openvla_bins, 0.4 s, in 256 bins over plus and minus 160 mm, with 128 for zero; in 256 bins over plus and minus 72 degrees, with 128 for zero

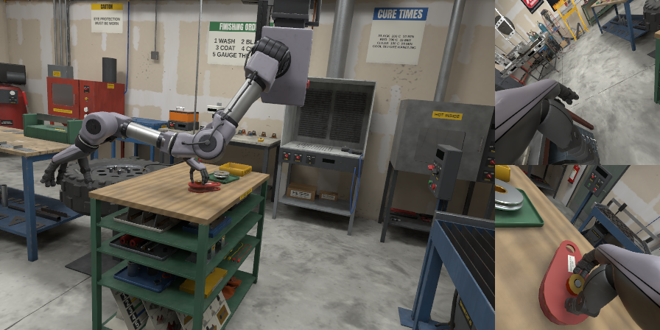R -273 91 1766, -9 97 22, 100 9 -2, 47, tips 14 18 124, 23 79 125, 5 79 125, -14 79 122, -35 79 109. L -543 59 993, -9 97 21, 98 12 -14, 96, tips 15 12 123, 26 -105 124, 5 -106 125, -16 -106 122, -40 -102 103. Base. Camera 536, 9 -97 -21

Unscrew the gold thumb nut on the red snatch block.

128 124 127 128 128 128 89 128 137 128 127 122 128 128 122 128 129 121 128 130 121 128 128 128 128 128 128 128 255 128 128 128 128 128 128 128 128 128 128 128 128 128 128 128 128 128 128
